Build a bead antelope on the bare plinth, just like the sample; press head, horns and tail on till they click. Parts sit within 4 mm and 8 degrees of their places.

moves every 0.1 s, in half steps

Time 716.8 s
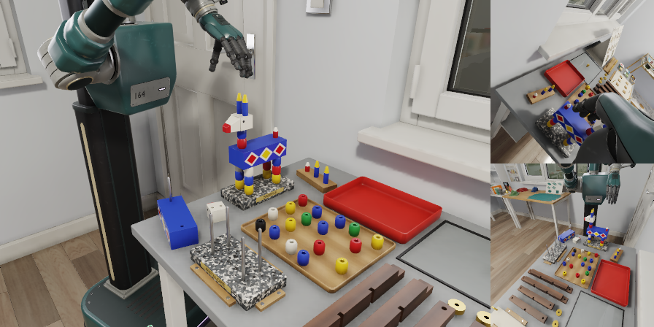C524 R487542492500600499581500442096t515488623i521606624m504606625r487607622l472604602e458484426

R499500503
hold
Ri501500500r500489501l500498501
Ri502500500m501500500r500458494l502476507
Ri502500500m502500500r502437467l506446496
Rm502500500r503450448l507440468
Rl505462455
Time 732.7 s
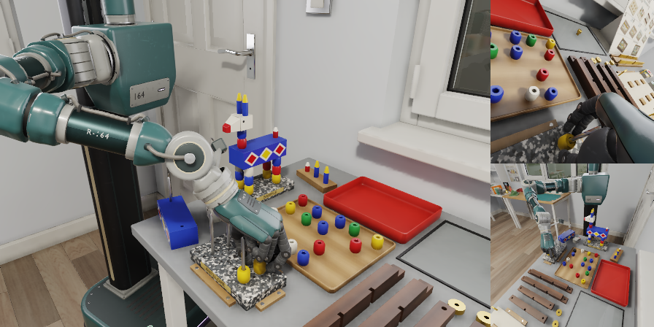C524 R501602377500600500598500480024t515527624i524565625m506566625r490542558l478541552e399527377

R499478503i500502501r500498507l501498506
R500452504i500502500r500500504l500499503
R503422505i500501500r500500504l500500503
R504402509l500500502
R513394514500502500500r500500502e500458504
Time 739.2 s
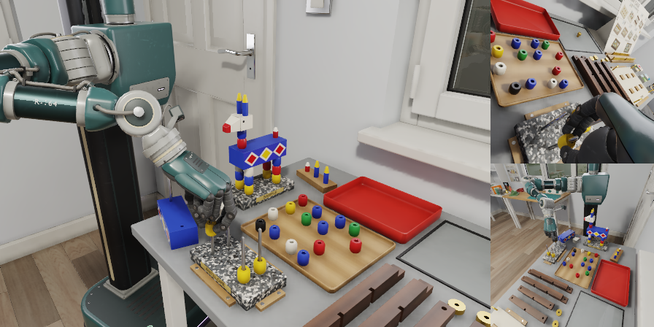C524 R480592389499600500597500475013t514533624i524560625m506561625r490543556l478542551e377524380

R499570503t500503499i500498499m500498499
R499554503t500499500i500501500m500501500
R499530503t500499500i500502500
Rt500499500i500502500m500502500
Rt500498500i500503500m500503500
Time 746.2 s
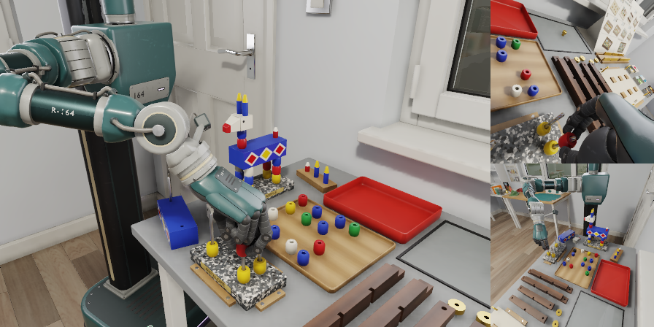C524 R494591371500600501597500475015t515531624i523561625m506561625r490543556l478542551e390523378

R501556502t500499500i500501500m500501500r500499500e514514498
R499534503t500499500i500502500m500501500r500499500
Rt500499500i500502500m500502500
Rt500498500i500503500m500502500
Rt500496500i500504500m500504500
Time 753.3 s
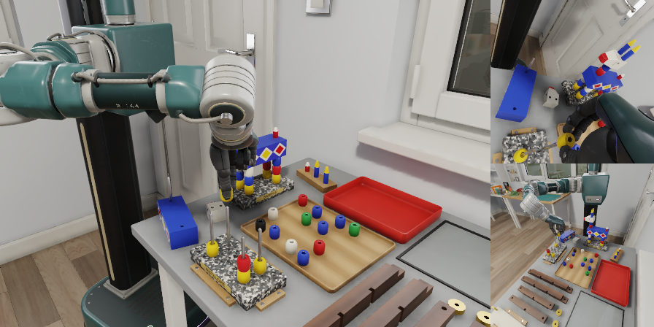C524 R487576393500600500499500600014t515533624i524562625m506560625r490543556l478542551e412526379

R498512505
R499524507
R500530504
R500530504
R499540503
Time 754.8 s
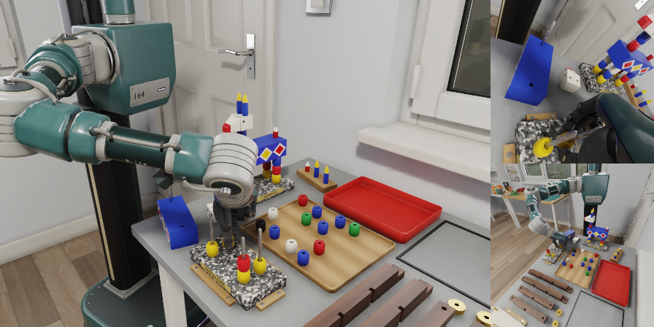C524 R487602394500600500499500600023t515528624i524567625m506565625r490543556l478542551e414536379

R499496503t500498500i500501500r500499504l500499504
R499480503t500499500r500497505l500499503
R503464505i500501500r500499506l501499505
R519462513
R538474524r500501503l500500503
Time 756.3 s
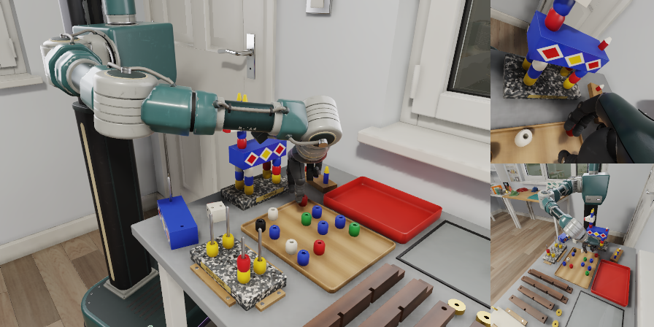C524 R525597430500600500499500600026t515527624i524568625m506568625r490540566l479539560e449536395

R532510573e539508533
R519516551
R509508524
R502504510
hold
R499500503
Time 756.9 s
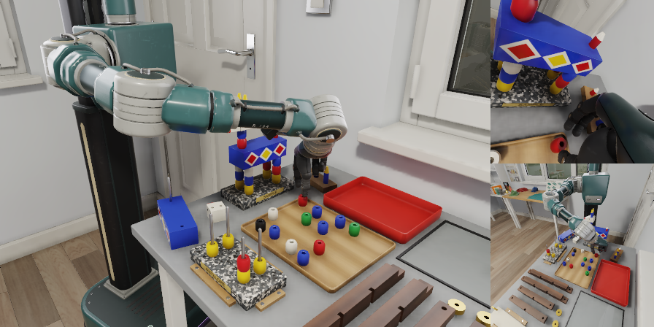C524 R529600439500600500499500600026t515527624i524568625m506568625r490540566l479539560e455538400

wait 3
R499500503
hold
hold
R499512503
R499524503t500501500i500498500m500498500
R499532503t500503500i500496500m500496500
R500528500m500496500
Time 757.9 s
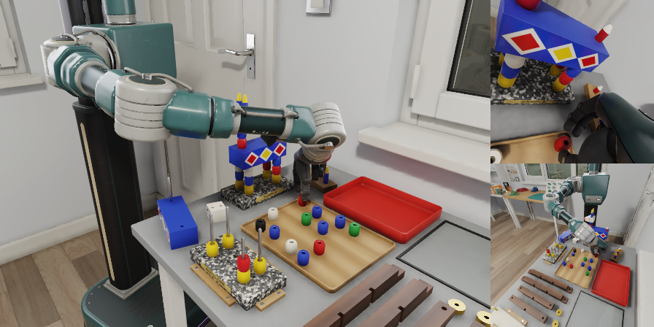C524 R529604439500600500499500600024t515528624i524566625m506566625r490540566l479539560e455540400

R498518501t500503500i500496500m500496500
Rt500503500i500496500m500496500
Ri500496500
Rt501500500i500501500m500499500
Rt501506498i499499499m500498498r500500499l500501499
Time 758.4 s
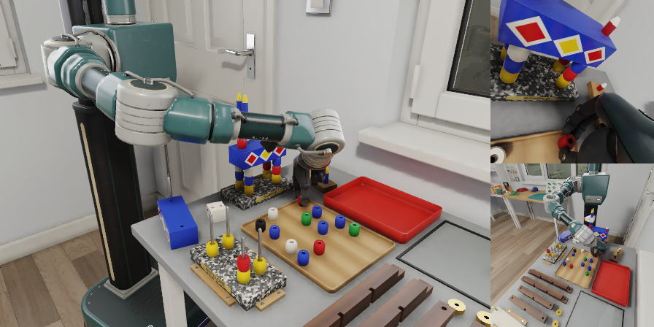C524 R529606439500600500499500600017t515530624i524561625m506562625r490540566l479539560e455542400

Rt501511497i499496499m500495498r500500497l501500497
R501496502t501512496i499495498m500494497l501500497
R500482500t500511497i499494499m500493498r500500497l501501497
R495464494t500511497i499494498r500500497l501501497
R483452468e484472481
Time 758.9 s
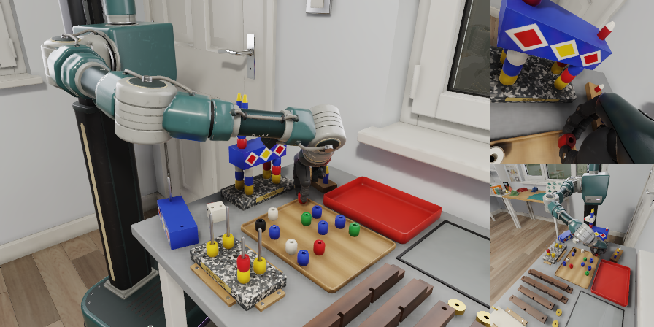C524 R528603438500600500499500600014t515532623i523561625m506561625r490540562l479540556e455540399

R472450440r500500497l500500498e469472470
R461452416t500510498i500497499m500494498l500500498e459476464
R458456409t500507498i500498499m500496498r500501497l500500498e453480465
R456458406501500502500l500501498e460480470
R458458405t500508498m499495498e460478475
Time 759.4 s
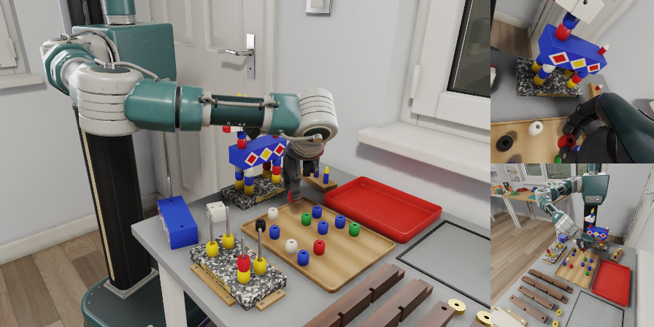C524 R519591418500600500499500600015t515532624i524561624m507562625r490541558l479540552e444533391

R458460405t500509498i499497500r499501498l500501499
R456460406t500511497i499496499m500494498l500501499
R456458406i499495499r500501499
R456458406t501511496m500493497r500502499e477482489
R459458407t501512497i499494499m499492497e484476494
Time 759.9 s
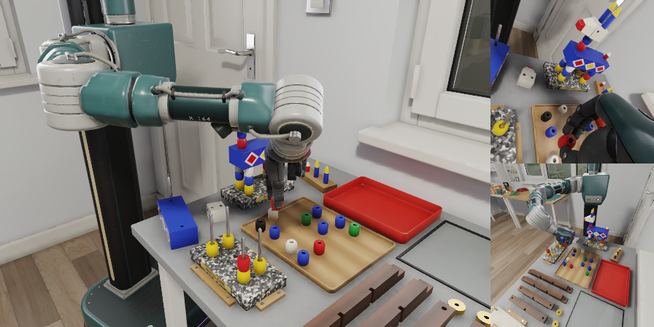C524 R509582396500600501499499600014t515532624i523561625m507562625r490542556l478542551e434529386

R461460410
R466474427
R475490450
R486500475
hold
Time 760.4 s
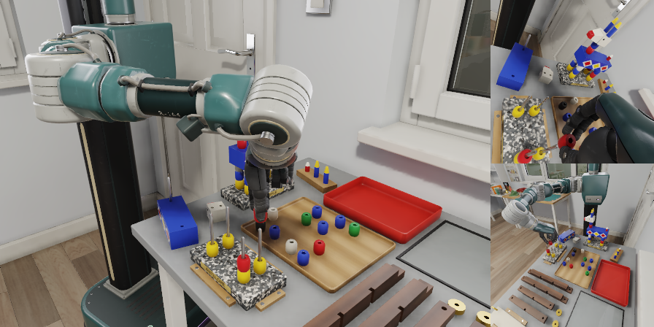C524 R501576376500600501499499600014t515532624i523560625m506561625r490543556l478542551e433527385

hold
hold
hold
hold
R500512504499502503500
R500524504
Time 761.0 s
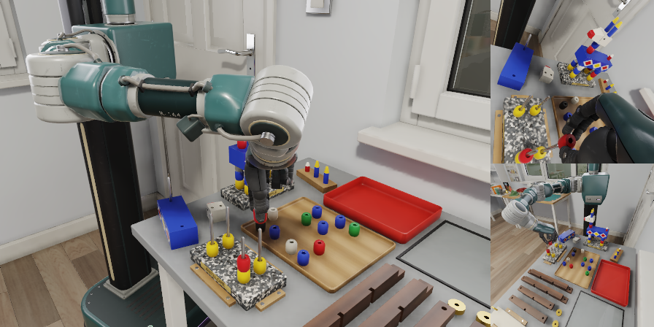C524 R501576376499600501499499600014t515532624i523560625m506561625r490543556l478542551e433527385

R500532504
R499532503
R499548503
R499564503t500509497i500496498m500495498
R499566503t500503499i500499499m500498499e515528504
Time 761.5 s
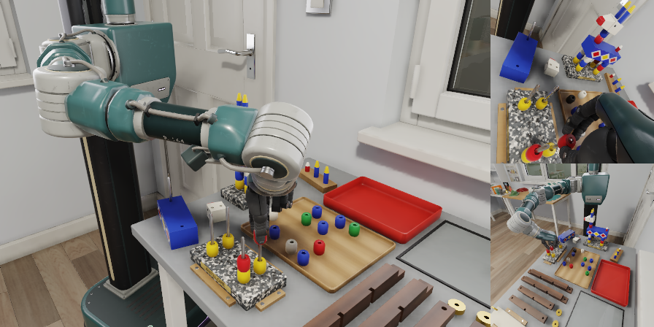C524 R501586376498600500500500600014t515532624i523560625m506561625r490543556l478542551e434533385

R499552503t500499500i500501500m500501500
R500528504500500500500t500499500i500502501m500501500
R500510504t500498500i500502500m500502500
R499500503t500498500i500502500m500502500
Rt500496500i500506500m500505500r500499501l500499501
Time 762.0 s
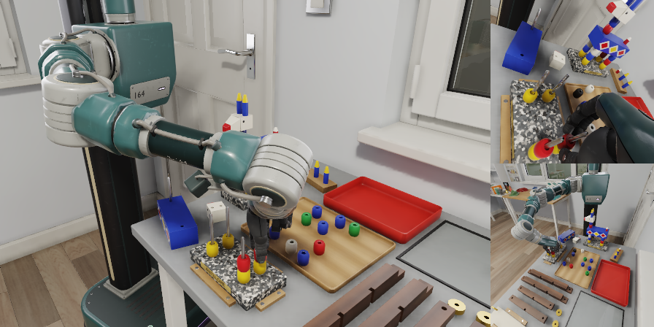C524 R501595377498600501499499600019t514529624i524562625m506563625r490543556l478542551e435536386

Rr500499502
Rr500498506l501498505
R500496504m501501500r500499504l500499503
R500480504r500499506l501499505
R503466505r500499505l500499504
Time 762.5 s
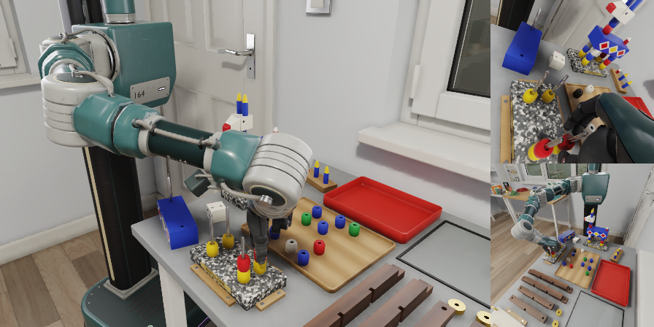C524 R501594377498600501499499600027t514526624i524568626m506568625r490541561l478540556e435535386

R516464510500504500500l501499504
R535476519500508500500
R563494531500514500500r500500501
R581510542499518498500
R585520555499520498500
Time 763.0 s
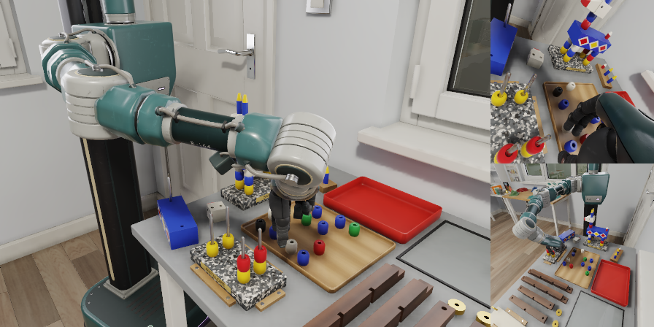C524 R513591382498600501508499600027t514526624i524568626m507568625r490540566l479539559e443535391

R580520564497520499500e553510539
R569520574497520499500e535506528
R560518582499520498500e519506518
R547520588501522497500
R538520588499520498500
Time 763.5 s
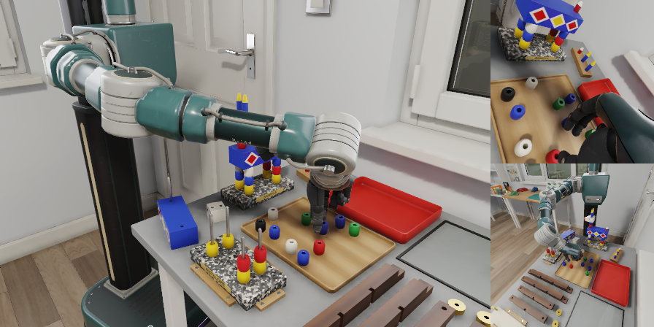C524 R531596400499600500526500597027t514526624i524568626m507568625r490540566l479539559e451537396

R526522572499516498500
R519520551499512498500
R507514525
hold
hold
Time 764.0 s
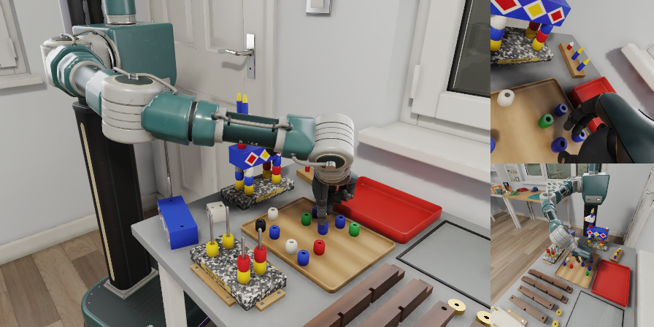C524 R535600411499600499534501594027t514526624i524568626m507568625r490540566l479539559e451539396

hold
R499512503501500497500
R499526503t501502500i500496500m500497500
R499534503t501505500i500494500m500495500
R501528502i500494500m500495500e509512509
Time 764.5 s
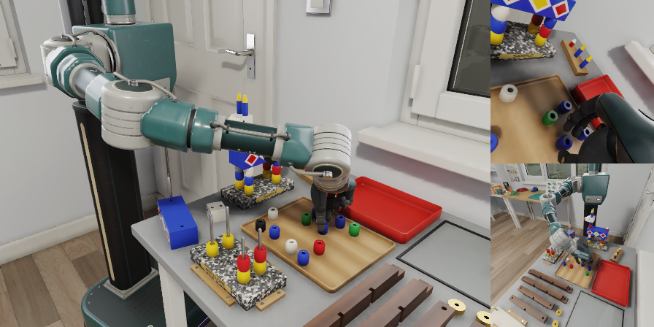C524 R535605411501600500534500594022t515528624i524565626m507565626r490540566l479539559e451542397

R501518502t500504500i500495500m500495500
R499506503t500504500
R497500503500500500500t500502499i500498499m500498499
Rt500508498i499496498m500497498r500500498l500501498
R499500503t501513496i499494498m499494497r500500497l501500497
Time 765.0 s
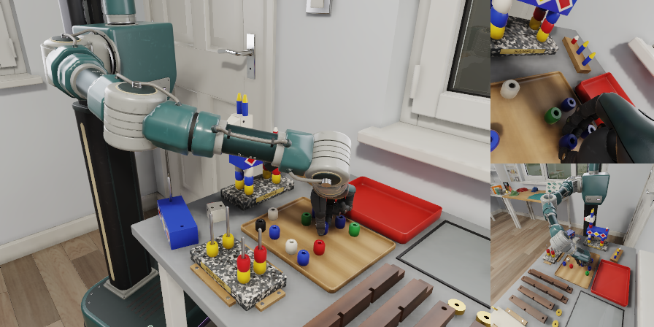C524 R535607411501600500534499594015t515531624i524560625m507562625r490540565l479539559e451542397

Rt501513496r500500497l501500497
R499496503t501513496i499494498m499493497r500500497l501500497
R496480502i499493498r500500497
R491464500500498500500r500500497l500500498
R470450492500492500500r500500497l500500498
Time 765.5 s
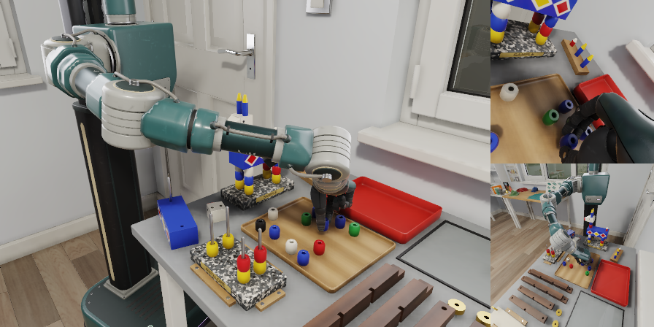C524 R535605411501600500534499594013t515532624i524559625m506561625r490540561l479539555e450540396

R443446482500486500500
R424444473500482500500r500501497l500501498e439464458
R414446471500482500500
R410448471498480501500
R410448471499480503500
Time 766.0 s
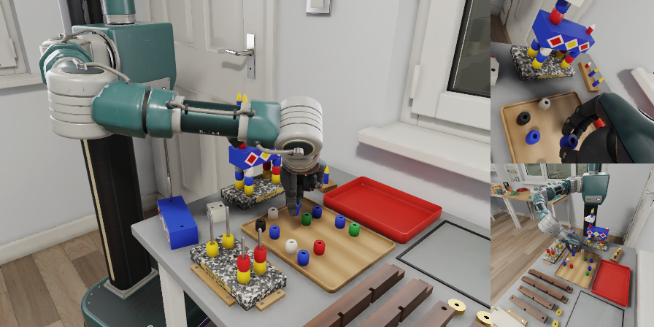C524 R516590404501600500520500598013t515532624i524559625m506561625r490541557l479540552e435533386

R410448471499480503500r499501499l500501499
R410448471501482502500e434476476
R410450471501482502500e435476479
R414454471501482502500r500502499l500501500e438478485
R430468477500484500500
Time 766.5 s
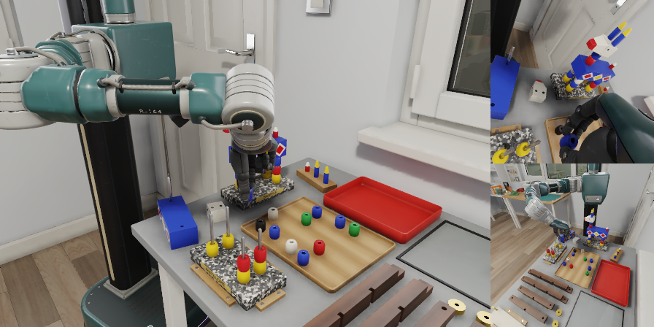C524 R494578396501600500504500600013t515532624i524559625m506561625r490542556l478541551e417526379

R451486485500488500500
R475496494
R491500500499498503500
hold
hold
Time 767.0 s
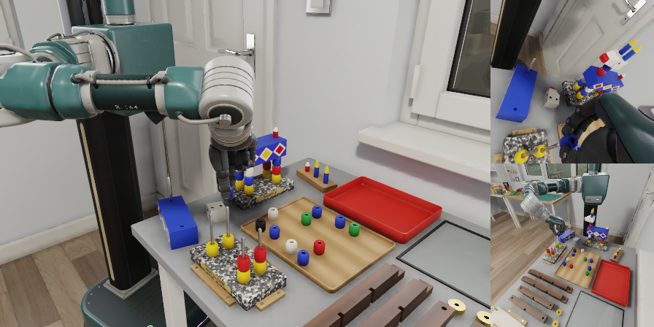C524 R487576394500600500499500600013t515532624i524559625m506561625r490543556l478542551e412526379

R497512503
R495526504
R495534504
R499534503
R501548502
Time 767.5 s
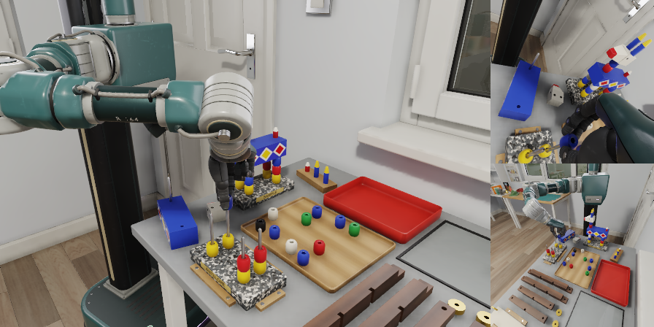C524 R486581394500600500499500600013t515532624i524559625m506561625r490543556l478542551e411529378

R501562502t501510497i499495498m500495498
R499566503t500503499i500498499m500498499e503524501
R499556503t500499500i500501500m500501500e507516501
R499532503t500499500i500502500e503510501
R499512503t500499500i500502500m500502500
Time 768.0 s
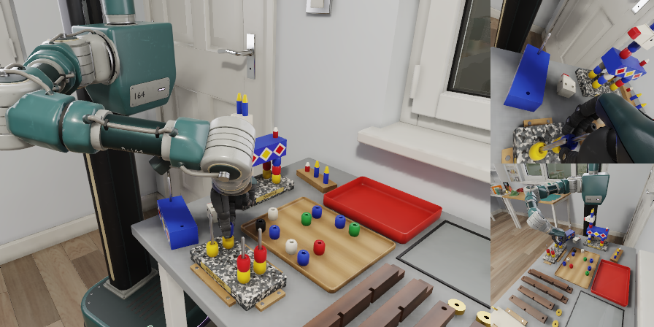C524 R486596394500600500499500600016t515530624i524560625m506563625r490543556l478542551e412534378

Rt500498500i500503500m500502500
Rt500496500i500504500m500504500
Ri500506500r500499502l500499501
Rr500498504l501498503
R499488503r500496505l501498506
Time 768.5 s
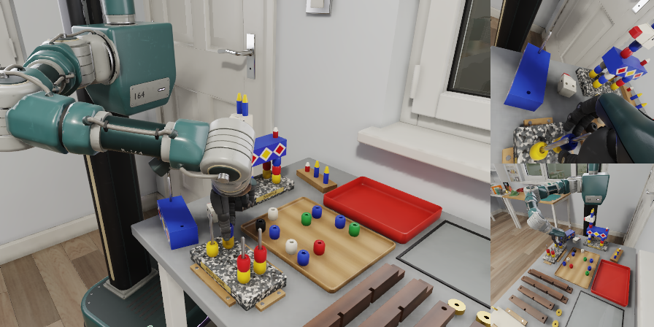C524 R486596394500600500499500600026t515526624i524567625m506567625r490542558l478541552e412534378

R499468503r500499506
R511460504r500500504
R530470504500504500500r500501503l500500502
R559492504500506500500m501501500r500500502l500500502
R584514505500508500500r500500502
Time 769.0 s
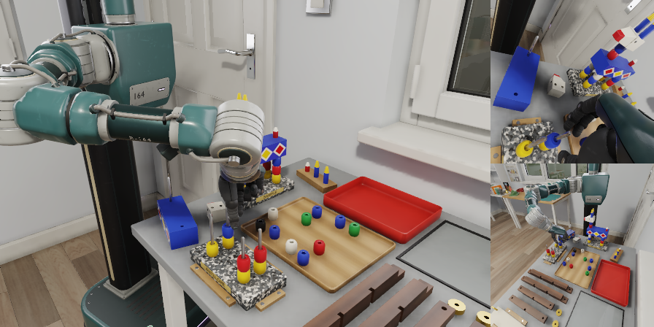C524 R492590394500600500501500600026t515526624i524568625m506567625r490541564l478540558e417532379

R600528507500508500500e598516532
R604534505500510500500e605520542
R588534505499510498500e592518541
R564532506499508498500
R537524503
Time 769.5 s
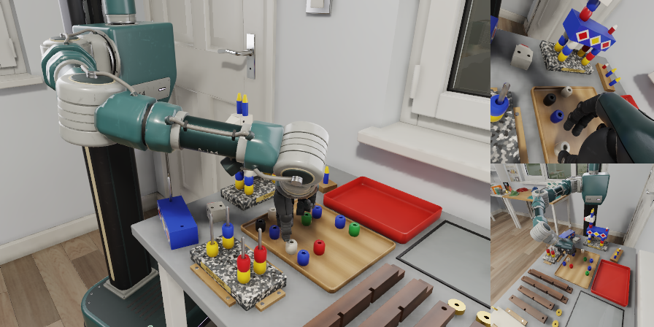C524 R515598395500600501508499600027t515526624i524568625m507568625r490541565l478540559e440537389

R514512502
hold
hold
hold
hold
